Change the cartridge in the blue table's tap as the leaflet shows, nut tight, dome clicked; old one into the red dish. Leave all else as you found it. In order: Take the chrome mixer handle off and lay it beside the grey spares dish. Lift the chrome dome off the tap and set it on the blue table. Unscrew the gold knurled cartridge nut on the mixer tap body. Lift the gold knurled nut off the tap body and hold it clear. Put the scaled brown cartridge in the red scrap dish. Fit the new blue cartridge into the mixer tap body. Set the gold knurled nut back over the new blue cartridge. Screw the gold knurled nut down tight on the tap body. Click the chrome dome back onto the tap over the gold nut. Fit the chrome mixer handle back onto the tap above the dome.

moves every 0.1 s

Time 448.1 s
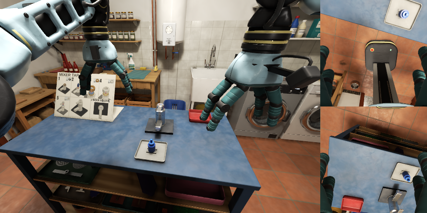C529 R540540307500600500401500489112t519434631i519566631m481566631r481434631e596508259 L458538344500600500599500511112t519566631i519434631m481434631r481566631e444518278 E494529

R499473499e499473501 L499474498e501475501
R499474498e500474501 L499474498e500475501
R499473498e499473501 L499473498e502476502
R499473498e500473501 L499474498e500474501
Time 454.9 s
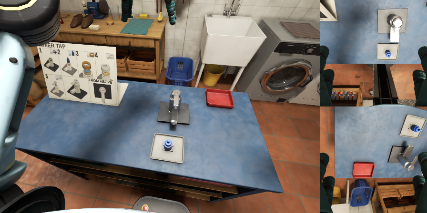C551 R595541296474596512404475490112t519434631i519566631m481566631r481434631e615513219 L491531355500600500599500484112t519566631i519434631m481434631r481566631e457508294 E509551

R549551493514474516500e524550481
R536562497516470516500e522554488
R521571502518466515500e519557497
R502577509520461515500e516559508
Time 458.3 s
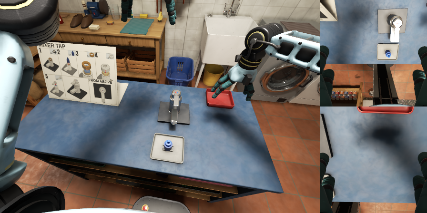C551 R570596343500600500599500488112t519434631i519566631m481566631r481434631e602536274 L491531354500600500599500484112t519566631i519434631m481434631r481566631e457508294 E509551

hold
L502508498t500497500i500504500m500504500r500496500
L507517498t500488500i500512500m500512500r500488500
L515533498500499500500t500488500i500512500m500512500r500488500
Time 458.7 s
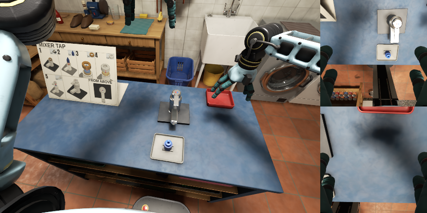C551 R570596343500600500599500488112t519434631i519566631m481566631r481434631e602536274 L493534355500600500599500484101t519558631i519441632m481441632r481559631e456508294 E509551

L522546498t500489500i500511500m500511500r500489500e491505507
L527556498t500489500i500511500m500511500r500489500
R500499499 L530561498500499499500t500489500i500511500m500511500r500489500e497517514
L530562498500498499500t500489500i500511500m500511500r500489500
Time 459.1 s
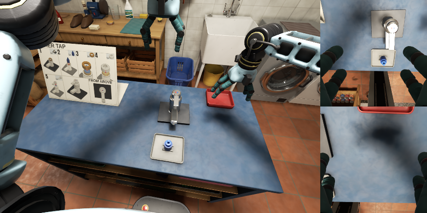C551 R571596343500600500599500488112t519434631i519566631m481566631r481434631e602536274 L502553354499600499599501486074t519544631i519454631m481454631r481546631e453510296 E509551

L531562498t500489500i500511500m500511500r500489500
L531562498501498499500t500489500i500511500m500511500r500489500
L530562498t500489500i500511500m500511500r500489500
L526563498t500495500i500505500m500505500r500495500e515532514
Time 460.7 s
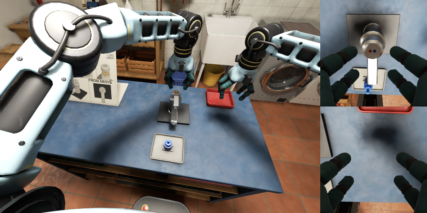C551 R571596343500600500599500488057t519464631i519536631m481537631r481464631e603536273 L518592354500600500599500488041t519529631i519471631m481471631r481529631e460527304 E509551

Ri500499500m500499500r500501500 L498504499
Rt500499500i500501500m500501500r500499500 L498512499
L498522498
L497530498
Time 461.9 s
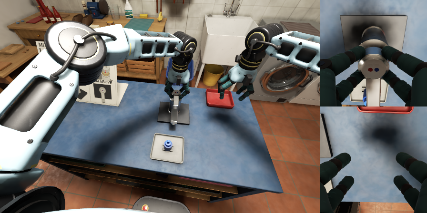C551 R571596343500600500599500488058t519463631i519537631m481537631r481463631e602536273 L517607354500600500599500489018t519516630i519483630m481481631r481519631e459534306 E509551

Lt500472484i500540472m500542471r500458471
Lt499475486i500539474
L499499499t498476487
hold
hold
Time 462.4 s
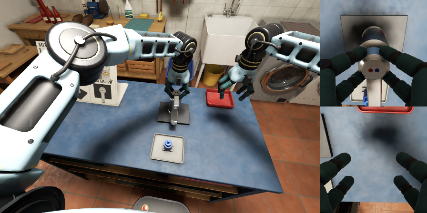C551 R571596343500600500599500488058t519463631i519537631m481537631r481463631e603536273 L517607354500600499599500488014t520514628i519484629m481482630r481518630e459534306 E509551

L499491499
L498483498
L491471495
L482467490
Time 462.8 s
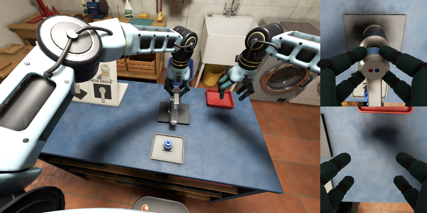C551 R571596343500600500599500488058t519463631i519537631m481537631r481463631e602536273 L516601353500600500599500488014t520514628i519484629m481482630r481518630e458532306 E509551

L465476482
R497499499 L452490475t498477488
R491498500 L442503470e441476493
R483498502 L439510468e441482490
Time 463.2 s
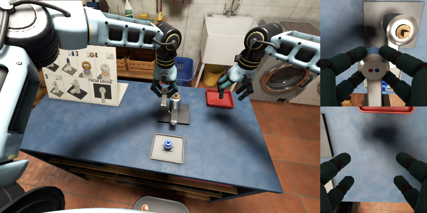C551 R569596343500600500599500488058t519463631i519537631m481537631r481463631e602536274 L501598346500600501599500488014t520514628i519484629m481482630r481518630e442522305 E509551

R468498505 L441517468e441496491
R455497508 L444525470e442511494
R444497510 L452537475e451523498
R440497511 L461548479e462531502
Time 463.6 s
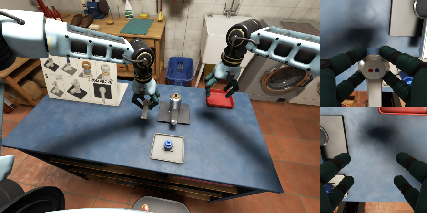C551 R557595346500600500599500488058t519463631i519537631m481537631r481463631e595535279 L485605338500600501599500488014t520514628i519484629m481483630r481518630e422522302 E509551

R438497511 L473557485e478537507
R438497511 L485561490e489541510
R438497511 L493563494t498478489i501538475m501540472r501459471e499544512
R439498510 L498560496t499483492i501530483m501533481r501467480e505539511
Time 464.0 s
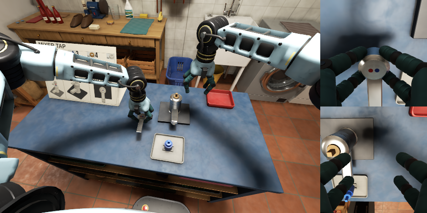C551 R534594351500600499599499488058t519463631i519537631m481537631r481463631e580535287 L478628334500600499599500488014t520514628i519484629m481483630r481518630e417535305 E509551

R443504509 L499547498t499494498i500511496m500512496r500487496e507528508
R449512508 L500531498t500501500i500499500m500499500r500501500
R466517505 Lt500503500i500497500m500497500r500503500
R482519502 L501505498t500505500i500496500m500496500r500504500
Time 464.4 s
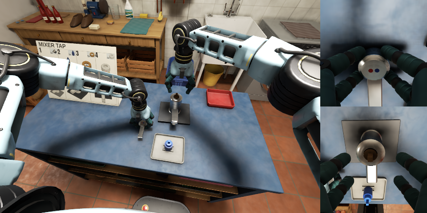C551 R518598354500600499599500488058t519463631i519537631m481537631r481463631e564539291 L478638334500600500599500489020t521517629i519481630m481479631r481522631e419543307 E509551

R495514500 Lt499511501i500490501m500492500r500508500
Lt499513502i500489501m500491500r500508500
Lt498509502m500494500r500505500
Lt499503501i500497500
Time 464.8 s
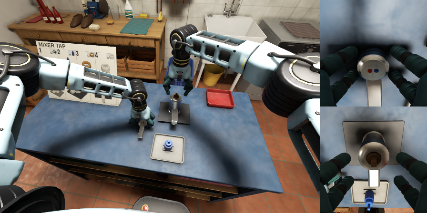C551 R517601354500600500599500488058t519463631i519537631m481537631r481463631e562540292 L478639334500600500599500488041t520529631i519472631m481471631r481529631e419543307 E509551

hold
hold
R501499498
hold
L501499498
hold
hold
L501499499
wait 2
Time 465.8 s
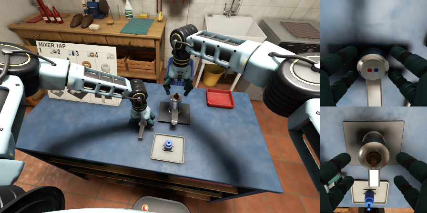C551 R517601354500600500599500488058t519463631i519537631m481537631r481463631e562540291 L478639334500600500599500488042t519529631i519471631m481471631r481529631e419543307 E509551

R501506499 L500491499
R501513499 L500481499t500502500i500498500m500498500r500502500
R501523499 L500464499500505500500
R500529499 L499453499500514500500
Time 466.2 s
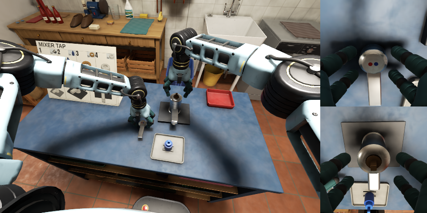C551 R518605354500600500599500488058t519463631i519537631m481537631r481463631e562542292 L478633334500600500599500487044t519530631i519470631m481470631r481530631e417540306 E509551

R500530499 L498452498500530500500
R500525498t500506500i500494500m500494500r500506500 L496458498500545500500
R501516498t500512500i500488500m500488500r500512500 L495465498500556500500e491489493
R501508499t500512500i500488500m500488500r500512500 L495469498500561501500
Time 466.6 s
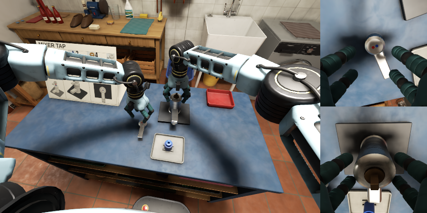C551 R517614354500600500599500488048t519468631i519532631m481533631r481468631e561547292 L477619333501600500584500446045t519531631i519469630m481469631r481531631e412535302 E509551

R501503499t500503499i500495499m500495499r500505499 L495471498500561501500
Rt500511497i500480494m500480494r500520494 L495471498500561501500
Rt500523491i500463484m500463484r500537484 L495472499499561500500
Rt500530487i500455475m500454475r500545475 L495471499499562500500e493495494
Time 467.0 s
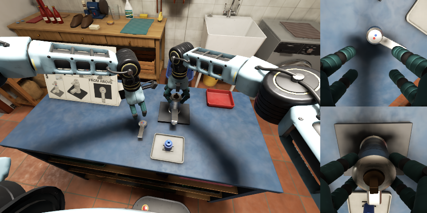C551 R517615354500600500599500488037t519474630i519527631m481528631r481473631e561547293 L475609333500600500528500404045t519531631i519469630m481469631r481531631e409533300 E509551

L495471499499562500500e495494495
L495472498500560501500
L496476498500551501500
L497482499500539501500
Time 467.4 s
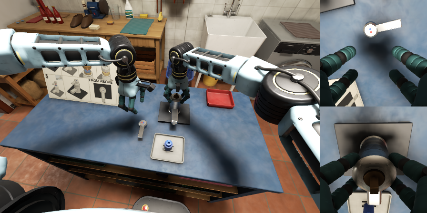C551 R517615354500600500599500489036t519475629i519527630m481528630r481474630e561547293 L473600333500600500460500408045t519531631i519469630m481469631r481531631e406531298 E509551

L498489499500524500500
hold
L500498499
hold
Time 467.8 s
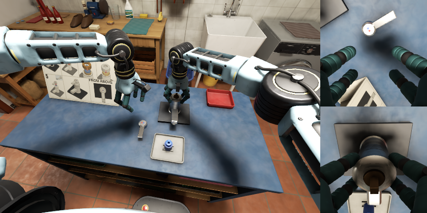C551 R517615354500600500599500489036t519475629i519527630m481528630r481474630e561547293 L473597333500600500442500419045t519531631i519469630m481469631r481531631e405532298 E509551

hold
R501494499
R501487499
R501471499
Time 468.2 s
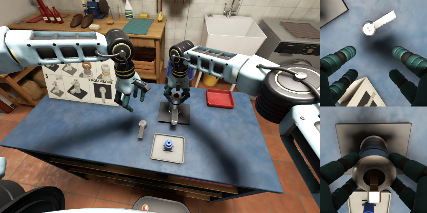C551 R517613354500600500599500489036t519475629i519527630m481527630r481474630e561546292 L473597333500600500442500419045t519531631i519469630m481469631r481531631e405532297 E509551

R502460498
R510454496
R521458493
R538472489
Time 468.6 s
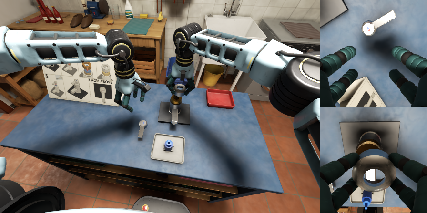C551 R521598353500600501599500489036t519475629i519527630m481527630r481474630e565540291 L473597333500600500442500418045t519531631i519469630m481469631r481531631e406532297 E509551

R552488485
R561501483
R564509482e552498482
R561518483e546501481
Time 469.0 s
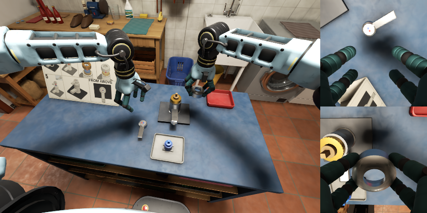C551 R540598349500600501599500488036t519475629i519527630m481527630r481474630e582537286 L472597333500600500442500418045t519531631i519469630m481469631r481531631e405531297 E509551

R555528485e539508483
R543542487t499527489m501456476r501543476
R531553490
R517560494
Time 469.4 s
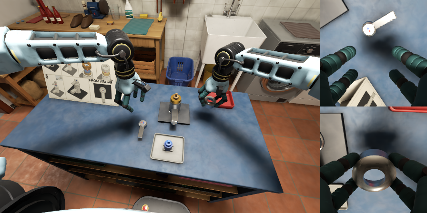C551 R554613345500600500599500489036t519475629i519527630m481527630r481474630e594541281 L472597333500600500442500418045t519531631i519469630m481469631r481531631e405532298 E509551

R509562497
R503561498
R500557498t499521493i501465484m501464484r501535484
R500544498t500507498i500487497m500487497r500513497
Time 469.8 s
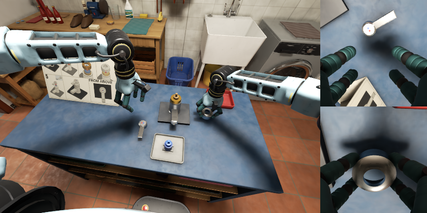C551 R556633345500600499599500488036t519475629i519527631m481528630r481473630e593551283 L472597333500600500442500418045t519531631i519469630m481469631r481531631e405532297 E509551

R499529498t500499500i500501500m500501500r500499500
R499514499t500497500i500503500m500503500r500497500
R500506498t500496500i500504500m500505500r500496500
R500501499t499491501i500508500m500508500r500491500
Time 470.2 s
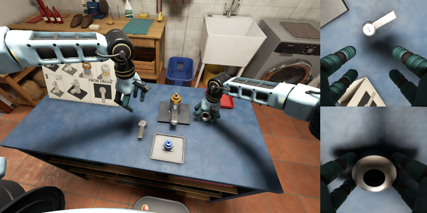C551 R556639345500600500599500488045t520471630i519531631m481532631r481469631e592555283 L472597333500600500442500418045t519531631i519469630m481469631r481531631e405532298 E509551

Rt499491501i500509500m500508500r500491500
Rt499494501i500506500m500504500r500494500
Ri500502500r500498500
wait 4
R501499499
hold
hold
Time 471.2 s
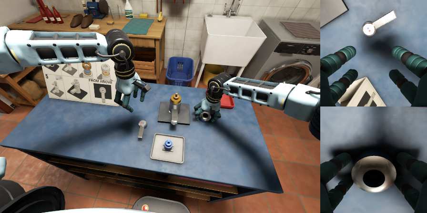C551 R556639345500600500599500488059t519463631i519537631m481537631r481463631e592555283 L472597333500600500442500418045t519531631i519469630m481469631r481531631e405532297 E509551

hold
R501493499 L508499502
R501485499 L517499507
R501470499 L533498514
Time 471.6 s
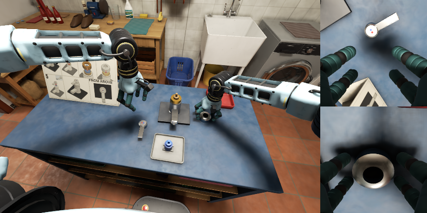C551 R556636345500600500599500488059t518463631i519537631m481537631r481463631e593554283 L476597335500600500442500418045t519531631i519469630m481469631r481531631e407531299 E509551

R501457498 L546498520
R504446498e507473495 L557497524e560498523
R508442498t500505500i500494500m500494500r500506500 L561496526
R514441497i500490500m500490500r500510500 L563496527
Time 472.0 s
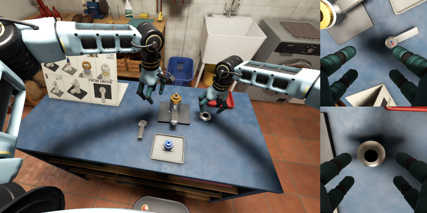C551 R558619345500600501599500488054t519465631i519535631m481535631r481465631e596545281 L494596343499600499442499418045t519531631i519469630m481469631r481531631e425531306 E509551

R521443496t500505500i500495500m500495500r500505500 L562497527
R527447495t500505500i500495500m500495500r500505500 L561501526
R530453495t500505500i500497500m500497500r500504500 L556506523
R527464496i500494499m500494499r500506499 L541513516
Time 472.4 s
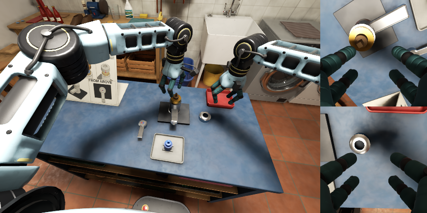C551 R566601343500600501599500488042t519471631i519529631m481529631r481472631e601538276 L513597352499600499442498418045t519531631i519469630m481469631r481531631e448535309 E509551

R520476497t500512497i500480495m500481495r500519495 L523517509
R511486498t500505499i500493499m500493499r500507499 L508514503
Rt500498500i500504501m500504501r500496501 L501508501
Rt500494502
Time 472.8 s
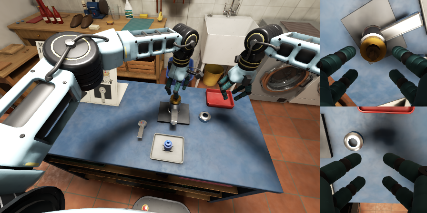C551 R570597343500600500599500489031t519475630i519522630m481522630r481478630e603536273 L517601354500600500442500418045t519531631i519469630m481469631r481531631e456539308 E509551

L499500499
Rm500503501
hold
L498503499
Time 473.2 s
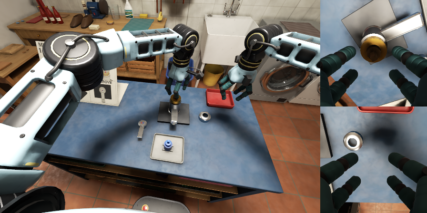C551 R570597343500600500599500488039t519472631i519527631m481527631r481473631e603536273 L518601354500600500442500418045t519531631i519469630m481469631r481531631e455539308 E509551

L498509499
L498518499
L499527499
L499530499
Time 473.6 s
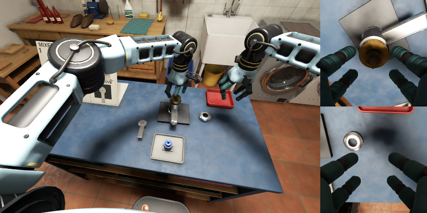C551 R571597343500600500599500488039t519472631i519527631m481527631r481473631e603536273 L518608354500600500442500418045t519531631i519469630m481469631r481531631e456542309 E509551

L499527499
L498519499t500488500i500511500m500511500r500488500
L498511498
L498505498t500492500i500508500m500508500r500492500
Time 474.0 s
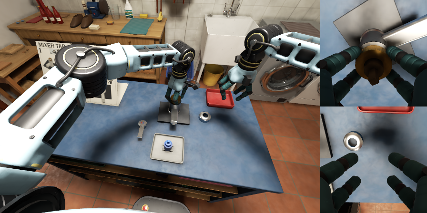C551 R570597343500600500599500488039t519472631i519527631m481527631r481473631e603536273 L517614354500600500442500418031t519523631i519475631m481475631r481524632e456545309 E509551

Lt500495498i500511497m500511497r500488496
Lt499483492i500529487m500530487r500471486
Lt499473486i500543474m500543474r500457474
Li500542474m500543474r500458474
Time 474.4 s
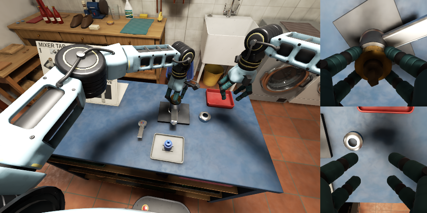C551 R571597343500600500599500488039t519472631i519527631m481527631r481473631e603536274 L517614354500600500442500419026t519520629i519478630m481477630r481522630e456545309 E509551

Li500541475
hold
Lm500541475
L499500499500496500500
L499500499500477500500
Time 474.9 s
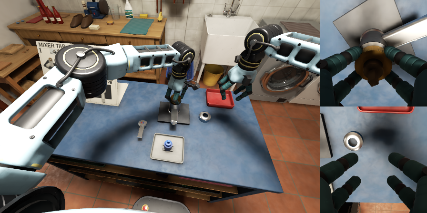C551 R570597343500600500599500488039t519472631i519527631m481527631r481473631e603536274 L517614354500600500442500418026t520520629i519478630m481478630r481522630e456545309 E509551

L499500499500455500500
L499500499500438500500e506495498
L499500499500430500500
L499500499500428499500
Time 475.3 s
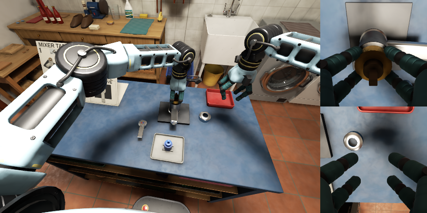C551 R571597343500600500599500488039t519472631i519527631m481527631r481473631e603536274 L517614354500600500499500400026t520520629i519478630m481478630r481522630e457544309 E509551

L499500499500428499500
L499500499500428499500
L499500499500428500500
L499500499500428500500
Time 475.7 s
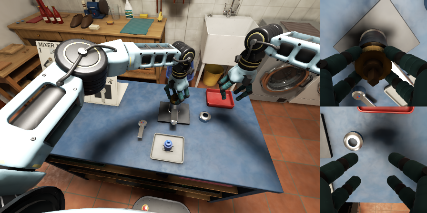C551 R571597343500600500599500488039t519472631i519527631m481527631r481473631e603536274 L517614354500600500574500432026t520520629i519478630m481478630r481522630e457542309 E509551

L499500499500429500500
L499500498500429500500
L499500498500429500500e505494497
L499500498500429500500
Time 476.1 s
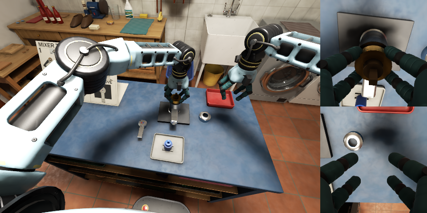C551 R570597343500600500599500488039t519472631i519527631m481527631r481473631e603536273 L517614354500600500600500509026t520520629i519478630m481478630r481522630e458541308 E509551

L499500498501429500500
L499500498501429500500
L499500498501428500500
L499500498500428500500
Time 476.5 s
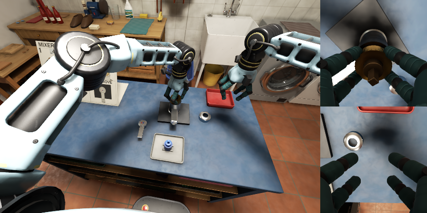C551 R570597343500600500599500488039t519472631i519527631m481527631r481473631e603536273 L517614354500600500560500580026t520520629i519478630m481478630r481522630e459538307 E509551

L499500498500428500500
L499500498500429500500
L499500498500429500500e503502500
L499500498500429500500e501505501
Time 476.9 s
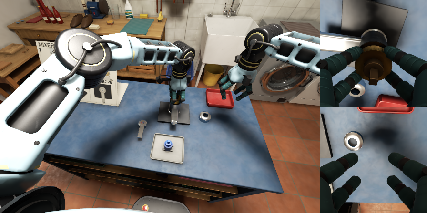C551 R571597343500600500599500488039t519472631i519527631m481527631r481473631e603536273 L517614354500600500481500598026t520520629i519478630m481478630r481522630e460537307 E509551

L499500498500429500500
L499500498500429500500e501505501
L500500498500429500500
L500500498500428500500
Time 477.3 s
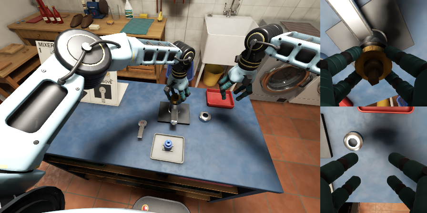C551 R571597343500600500599500488039t519472631i519527631m481527631r481473631e603536273 L517614354500600500421500561026t520520629i519478630m481478630r481522630e460537307 E509551

L499500499500432500500t499481492i501533483m501533483r501467483
L499500499500451500500t500493498i500512496m500512496r500488496
Lt500501500i500499500m500499500r500501500
L499501499500491500500t500503500i500497500m500497500r500503500
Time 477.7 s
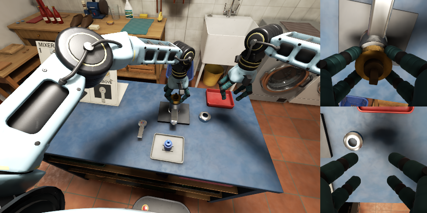C551 R570597343500600500599500488039t519472631i519527631m481527631r481473631e603536274 L517614354500600500400500493029t520522630i519476630m481477630r481524630e461536307 E509551

Lt500504500i500496500m500495500r500504500
Lt499509501i500491501m500491501r500508501
L499500498500504500500t499511502i500490501m500491501r500508501
L499499498500523500500t499507501i500494501m500495501r500505500
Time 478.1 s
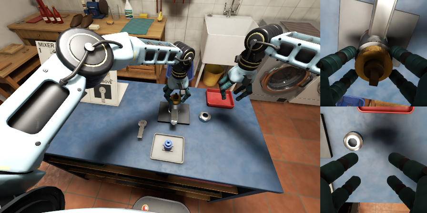C551 R570597343500600500599500488039t519472631i519527631m481527631r481473631e603536273 L517615354500600500400500492046t519531631i519469631m481469631r481531631e461537306 E509551

L499498498500545500500i500498500r500502500
L499499499500562500500
L498499499500569500500
L498500499500571500500
